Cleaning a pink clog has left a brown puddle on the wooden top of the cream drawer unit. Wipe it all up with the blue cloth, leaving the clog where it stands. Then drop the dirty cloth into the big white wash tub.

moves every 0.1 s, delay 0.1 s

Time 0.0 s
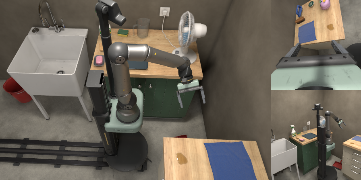C554 R577736395527569433407537501110e479661418

hold
R506502495500497501500
R514505487501493504500
R522509479502490506500
R527511475503489506500
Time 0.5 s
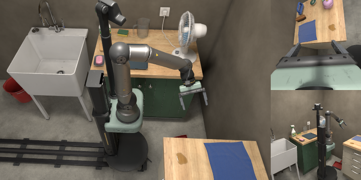C554 R581738391529571436406534495110e480661418

R530511472503487507500
R531511471502485507500
R531513471502484508500
R531514472503484508500
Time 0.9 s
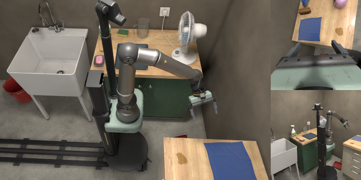C554 R595744377533577446406522474110e494662417

R531515472503484508500
R530516472503484508500
R529518473503484509500
R528520474503483509500
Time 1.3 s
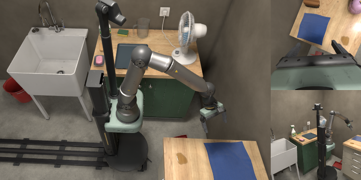C554 R607750367534583457411513455110e505663414

R528522475503484508500
R526523475503485507500
R525525476503485507500
R524527477502486507500
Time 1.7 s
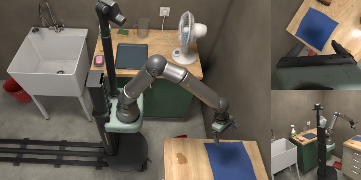C554 R619760356532590469423505436110e522669406

R521526480502488506500
R517523483502489505500
R511515489501493503500
R504507496500497502500
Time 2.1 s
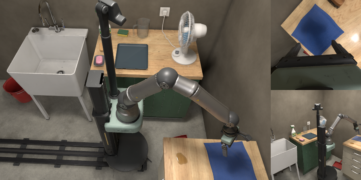C554 R627770347528593477436500424110e534678394

hold
hold
R501502499
R505513495
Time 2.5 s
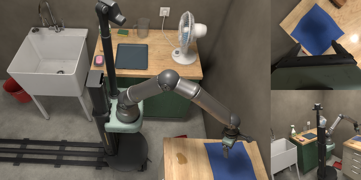C554 R628771347527593477437499423110e536680393

R509527490
R513538487
R514543486
R512542487
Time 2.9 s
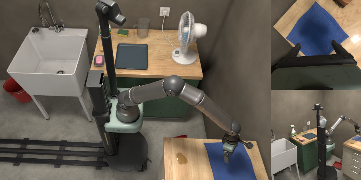C554 R632784342527593477437499423110e542685389

R508537491
R505528495500501499500
R502521498
R501516499500500500500
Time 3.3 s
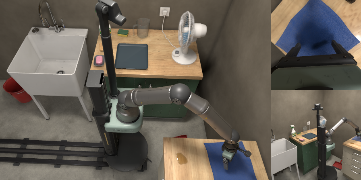C554 R636799339527593477436500423110e550695384

R501512500500499500480
R500507500
R499507501500500501490
R498507501500500501490
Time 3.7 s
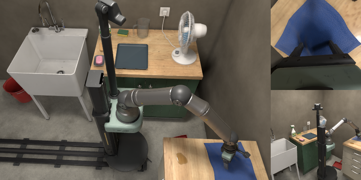C554 R636801339528593477436500423084e551697383

R498507502501500501490
R498507502501500501490
R498507502501500501490
R498507502500500501490
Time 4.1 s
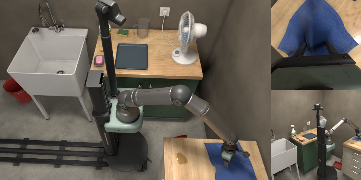C554 R636801339528593477436500423064e551696384

R497507502500500501490
R498507502501500501490
R498507501501500501490
R498507501501500501490
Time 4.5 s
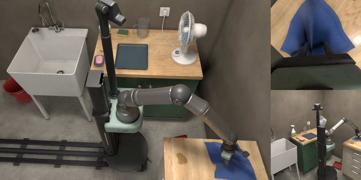C554 R635801339528593477436500423045e551696384

R499507501501500501490
R499507501501500501490
R499507501500500501490
R499507501500500501490
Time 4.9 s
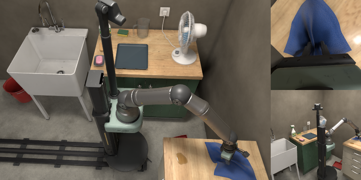C554 R635801339528593477436500423026e551696384

R499507501501500501490
R499507500501500501490
R499507500501500501492
R499507500500500501493
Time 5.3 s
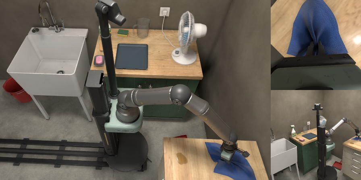C554 R635801339528593477436500423011e550696384

R499507500500500501495
R499507501501500501495
hold
hold
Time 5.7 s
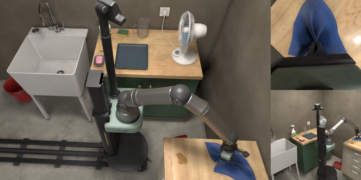C554 R635801339528593477436500423009e550696384

R496494502500500501500
R493480503
R491465503500501500500
R489456504501502500500
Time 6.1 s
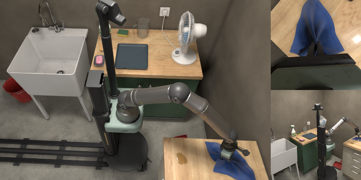C554 R633796340528593477436500423009e548693385

R486453505501503501500
R481454507501504501500e477475516
R475459509501504501500
R469463511501504501500
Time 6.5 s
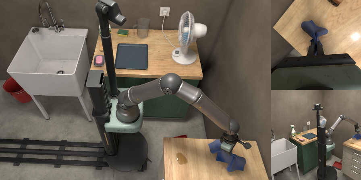C554 R626776343526594477432500426009e538682390

R462472513501505501500
R458481516501506502500
R455490517501506502500
R453497517501505501500
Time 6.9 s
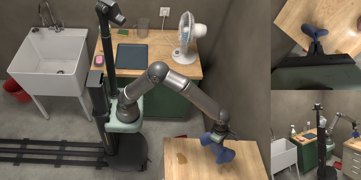C554 R606764350522594476427500432009e520669400

R452502517501505501500
R452505517502505502500
R454509517502505502500
R455512516501505501500
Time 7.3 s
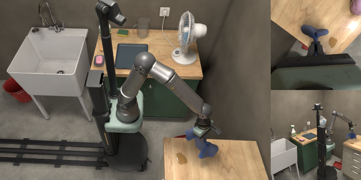C554 R588766356520595476423500437009e508665405

R462514515501504501500
R470514512501504501500
R483509506
hold
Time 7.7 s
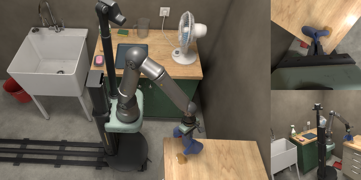C554 R573771362518595476419500441009e498662411

hold
hold
R500500500
hold
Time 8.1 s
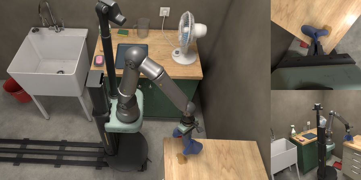C554 R572772362517595476419500441009e498662411

hold
hold
hold
R500500500500501500500
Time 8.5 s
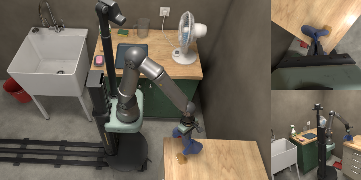C554 R572772362518595476419500441009e498662411

hold
hold
hold
hold
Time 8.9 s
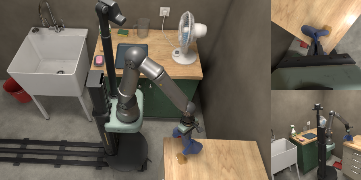C554 R572772362517595476419500442009e498662411

hold
hold
hold
hold
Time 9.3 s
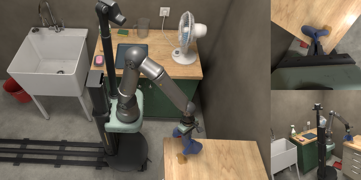C554 R572772362517595476419500442009e498662411

hold
hold
R500516498
R499534495
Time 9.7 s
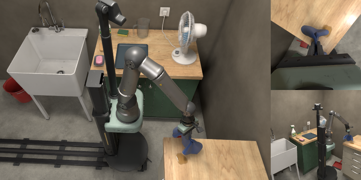C554 R572774362517595476419500442009e499662410

R500544494
R500546494
R499541495
R499532495
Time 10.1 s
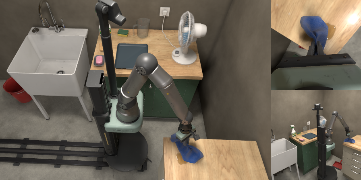C554 R572793359517596476419500442009e513667403

R499522491
R499516484500500500500
R498509475
R498505469
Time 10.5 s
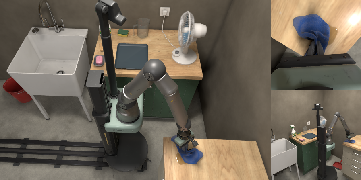C554 R572799353518595476419500441009e519670397

R498506465
R498505464
R497505464
R496505465
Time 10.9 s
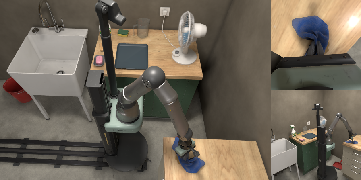C554 R571800340518595476419500441009e518671390

R487505471
R478505480
R474505497
R476505512
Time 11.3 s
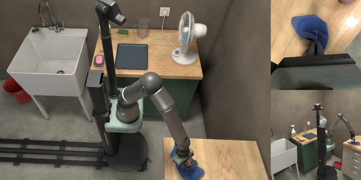C554 R566800330518595476419501441009e514673382

R484505526
R494505533
R500505537
R501505537
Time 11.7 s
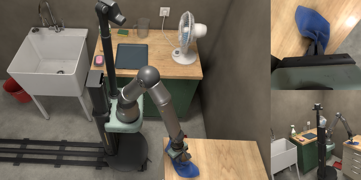C554 R561800341518595475419500442009e512670389

R500505537
R501504536
R501499530
R502492523501499501500
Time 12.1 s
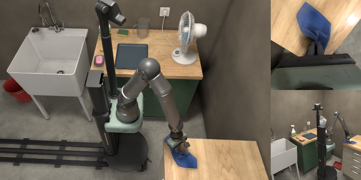C554 R562799355518595475419500442009e513667399

R503482515501496501500
R504473510501493500500
R505463508500491500500
R508455511500490500500
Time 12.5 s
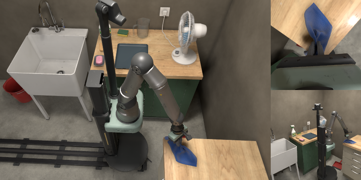C554 R563788362520595477425500434009e501663406

R512452518500489500500
R516454523501489501500
R520460529501490501500
R522466532500490500500
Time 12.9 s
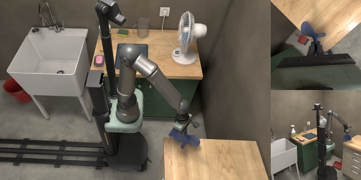C554 R569770370522596481434500425009e491661415

R521474531500490500500
R517482526501491500500
R510491515501494500500
hold
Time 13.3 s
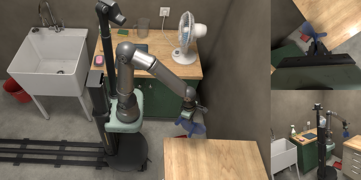C554 R577759382524596484445500416009e487661419

hold
hold
hold
R500500500500499500500
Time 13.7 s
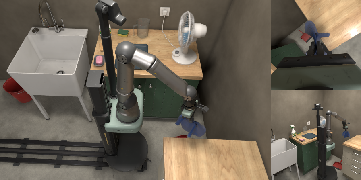C554 R577759382524596484446500416009e487661419

hold
hold
hold
hold
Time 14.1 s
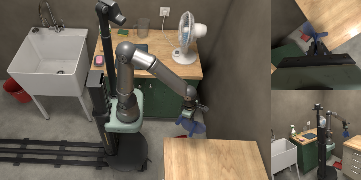C554 R577759382524596485446500416009e487661419

hold
hold
hold
hold
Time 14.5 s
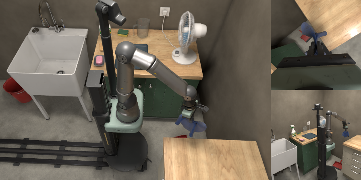C554 R577759382524596484446500416009e487661419

hold
hold
hold
hold
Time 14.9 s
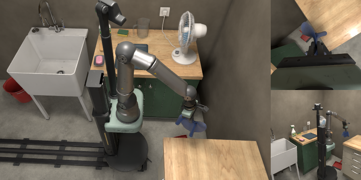C554 R577759382524596484446500416009e487661419

hold
hold
hold
hold
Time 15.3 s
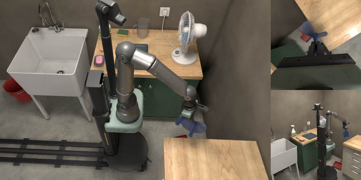C554 R577759382524596484446500416009e487661419

hold
hold
hold
hold
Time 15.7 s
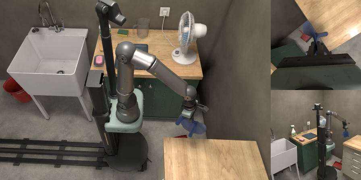C554 R577759382524596484446500416009e487661419

hold
hold
hold
hold
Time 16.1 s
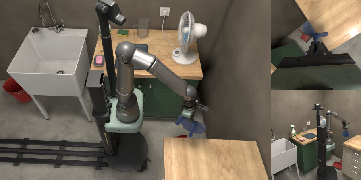C554 R577759382524596484446500416009e487661419

hold
hold
hold
hold
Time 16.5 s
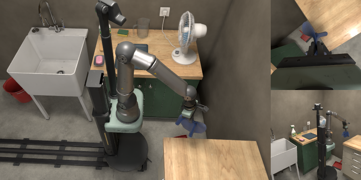C554 R577759382524596484446500416009e487661419

hold
hold
hold
hold
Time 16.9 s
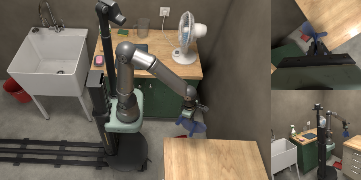C554 R577759382524596484446500416009e487661419

hold
hold
hold
hold
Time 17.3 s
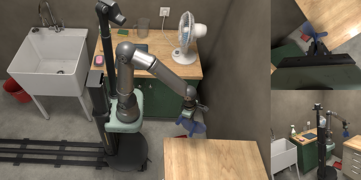C554 R577759382524596484446500416009e487661419

hold
hold
hold
hold
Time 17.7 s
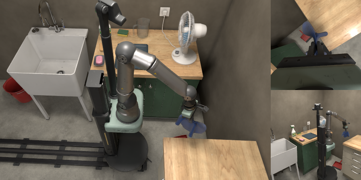C554 R577759382524596484446500416009e487661419

hold
B499500502
B496500506
B492500512
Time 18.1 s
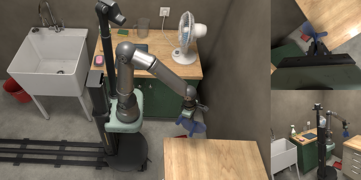C554 R577759383524596485446500416009e487661419

B487500519
B483500525
B479501531
R500500500 B475502536
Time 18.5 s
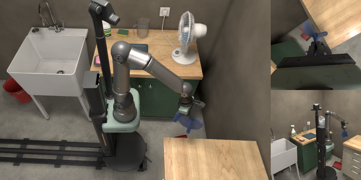C554 R573759390525596486452500412009e482661420

B470502542
B465504547
B460506552
B456508556
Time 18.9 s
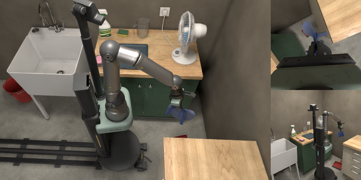C554 R562759405527596490464500407009e469661422

B452511561
B449514565
B446518568
B443522571
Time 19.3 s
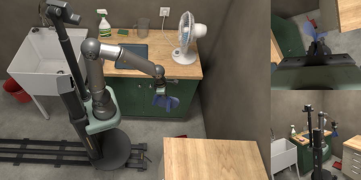C554 R541759426528596495482500402009e447661425

B441526574
B440531576
B439536578
B440540579
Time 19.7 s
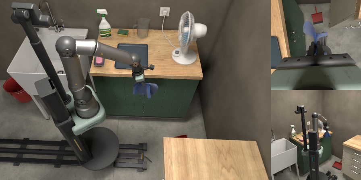C554 R507759452529596501505500400009e417661429

B442544579
B445547579
B449551578
B452553578
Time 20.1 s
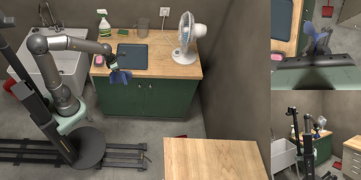C554 R465759477528596508529500404009e383661432

B456554577
B461555575
B466554572
B472553570
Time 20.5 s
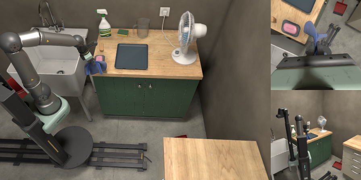C554 R419759499525596514550500414009e350661435

B476551567
B480548563
B484545559
B487542555
